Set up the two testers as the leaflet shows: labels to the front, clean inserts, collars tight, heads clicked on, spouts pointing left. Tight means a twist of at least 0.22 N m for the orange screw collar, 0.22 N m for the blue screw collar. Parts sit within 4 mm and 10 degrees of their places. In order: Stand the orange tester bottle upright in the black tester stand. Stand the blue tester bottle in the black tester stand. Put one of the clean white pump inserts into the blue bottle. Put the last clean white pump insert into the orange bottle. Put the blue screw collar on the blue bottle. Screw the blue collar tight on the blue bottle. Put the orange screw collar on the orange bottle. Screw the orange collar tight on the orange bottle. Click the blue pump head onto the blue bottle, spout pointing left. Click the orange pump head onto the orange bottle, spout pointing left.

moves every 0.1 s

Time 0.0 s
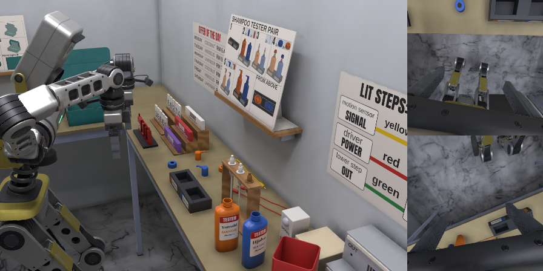C524 R434628519500600500484500599110e390580462 L430635587500600500516500401110e415602654

hold
R500498500 L500498500
R500492500e500492500 L500492500e500492500
R500483500e500483500 L500483500e500483500
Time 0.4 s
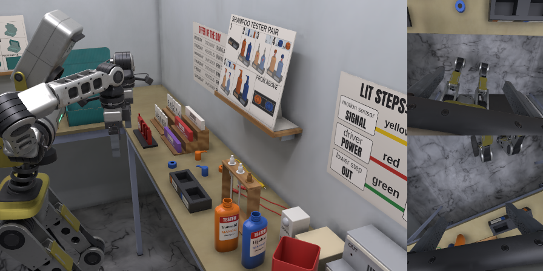C524 R434625519500600500484500599110e389579462 L430632588500600500516500401110e415601654

R500476500e500477500 L500476500e500477500
R500473500e499476501 L500473500e500475499
R500476500e499477501 L500476500e500477499
R500478500e500479500 L500478500e500479500
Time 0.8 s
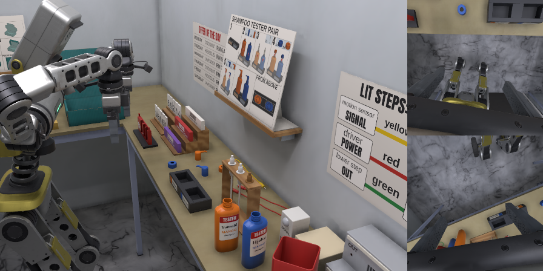C524 R434615519500600500484500599110e389569463 L430622588500600500516500401110e415591654

R500479500e500480500 L500480500e500479500
R500480500e500480500 L500480500e500480500
R500481500e500480500 L500480500e500480500
R500483500e501481499 L500483500e500481500
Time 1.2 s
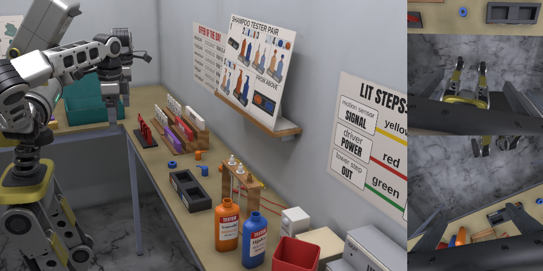C524 R434606519500600500484500599110e389560463 L430613588500600500516500401110e415582654

R500489500e501484498 L500489500e501485501
hold
hold
hold
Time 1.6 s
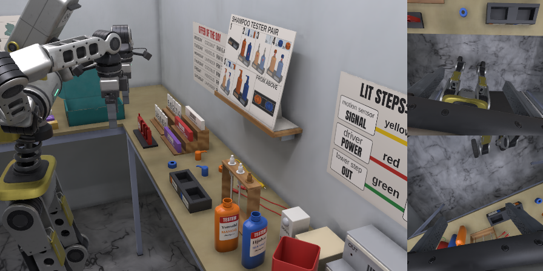C524 R434605519500600500484500599110e390556462 L430612588500600500516500401110e415579655

hold
hold
B503500502
B514500509
B529501520
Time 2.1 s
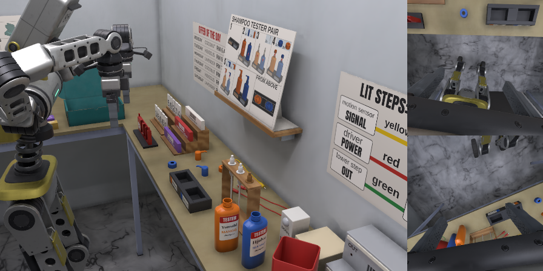C524 R436604520500600500483500599110e393556463 L431611588500600500517500401110e416579656

B543501530
R504501502 B553502537
B557502539
B554502537
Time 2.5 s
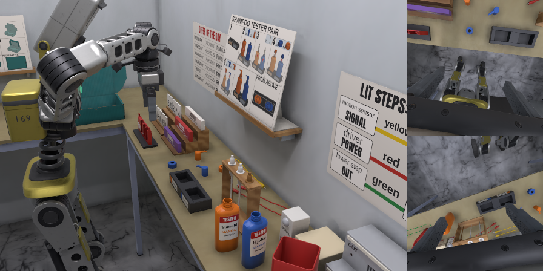C524 R462604534500600500473500596110e424556473 L450611602500600500527500404110e428579667

B546501532
B533501523
B517500512
hold
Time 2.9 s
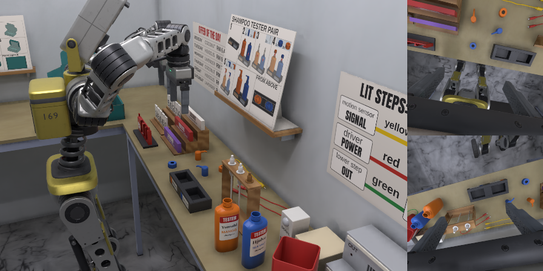C524 R479605546500600500466500594110e445556482 L463612613500600500534500406110e436579675

R497499498
hold
hold
hold
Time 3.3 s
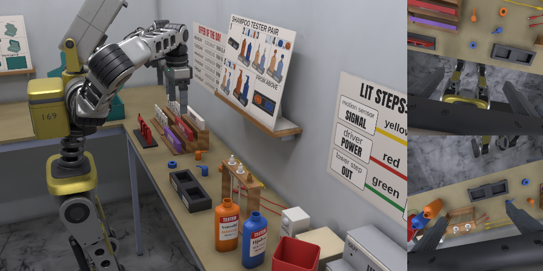C524 R478604545500600500466500594110e445556481 L462611612500600500534500406110e435579675

hold
hold
hold
R502499497500501499500
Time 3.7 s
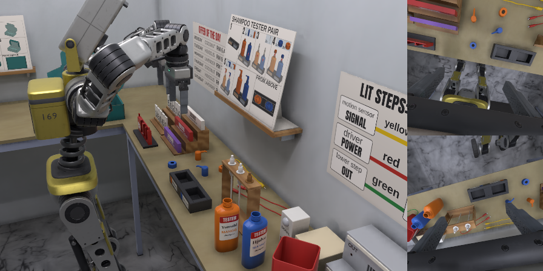C524 R478604545500600500466500594110e445556481 L462611612500600500534500406110e435579675

R505498493501503499500
R509496487501505498500e493504493
R512495482501507497500e490504491
R513494478502509496500e489507488
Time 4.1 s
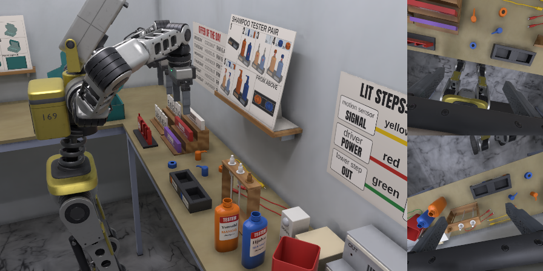C524 R482603540503600501473500596110e442558478 L462611612500600500534500406110e435579675

R515494473502511496500e488510485
R517495468503512496500e487513484
R517497464503513496500e486516483
R516499461503514497500e487519483
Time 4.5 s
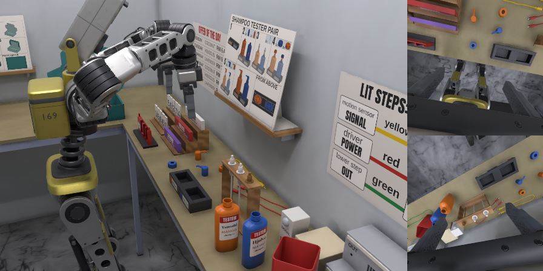C524 R488601527509599505490496599110e437564471 L462611612500600500534500406110e435579675

R515502459504514497500e488522484
R514505458504514498500e489525484
R514509459504514499500e493528485
R513514461504513500500e496529487
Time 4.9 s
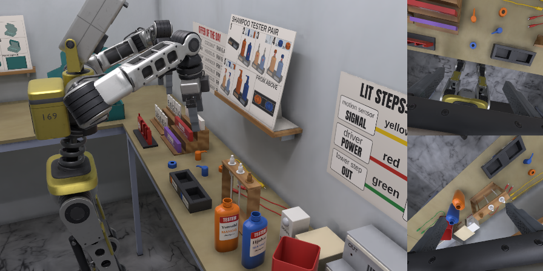C524 R494603509514599509510489599110e433575465 L462611612500600500534500406110e435579675

R512518464503512501500e500529490
R512521468503511503500e502529492
R512524473502510503500e506527495
R512525479501508504500e509527497
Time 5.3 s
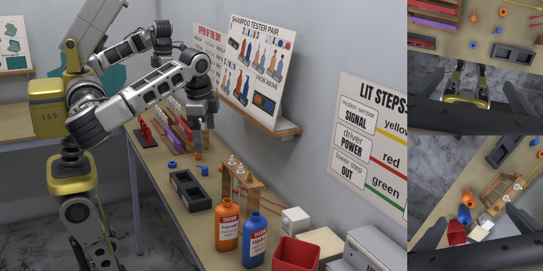C524 R500612496512598512526485595110e433587461 L462611612500600500534500406110e435579675

R512525485500506504500e512526499
R513524489500505504500e516524501
R513522493499504504500e517519503
R513519497497502504500e519516506
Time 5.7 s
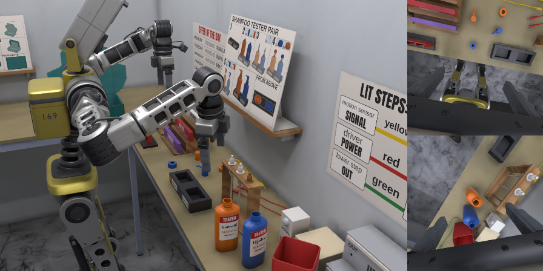C524 R505622490507599512535486593110e439597461 L462611612500600500534500406110e435579675

R513516500496501504500e519514507
R512512501496501503500e518511508
R511509501496501503500e515506507 Le499499500
R510507502496500502500e514503507
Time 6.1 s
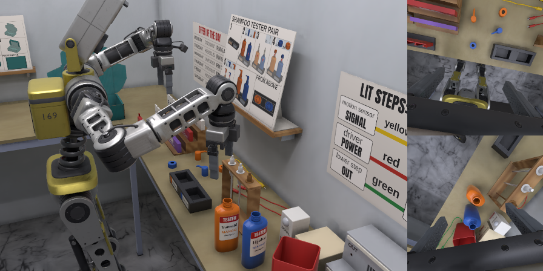C524 R510628491502600507537493593110e447602464 L462611612500600500534500406110e435578675

R510504502495500501500e514502507
R508504502496500501500e512502506
R506502502497500501500e507500504 Le500501500
R504501501
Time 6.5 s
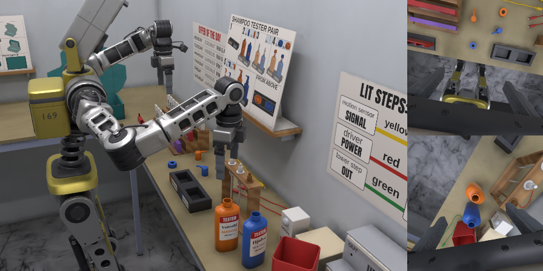C524 R514629491500600501537499593110e452602467 L462611612500600500534500406110e435578675

R502500500499500500500
hold
R500500500
hold
hold
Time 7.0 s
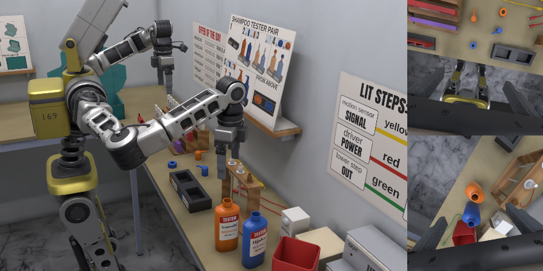C524 R514629491500600500537500593110e452602467 L462611612500600500534500406110e435578675

R500509500500500500471 L498497511500499500490e492496509
R500519500500500500460 L496494525500499500477e481489519
R499530500500500500460 L494494541500498500500e468485530
R499536501500500500475 L492497551500498500488e459486535
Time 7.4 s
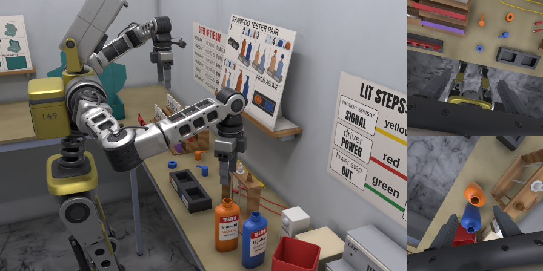C524 R514639491500600500537500593052e450602466 L460609624500600500536500407075e428575682

R499533500 L491499557500498500500e457496536
R500523500 L491501558500498500488e457500532
R500512500 L491503558e458505529
L491503558500498500489e462511525
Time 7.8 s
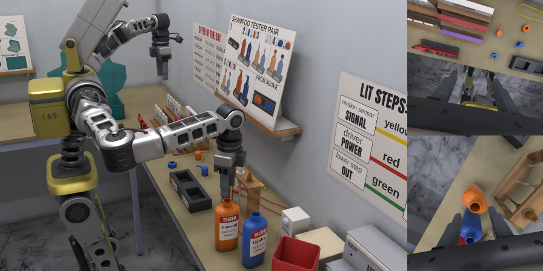C524 R514647491500600500537500593050e448603465 L457610649500600500538499407052e409574697

L491503557e466515521
L492503553501498500496
L494503541501498500500
L496502528
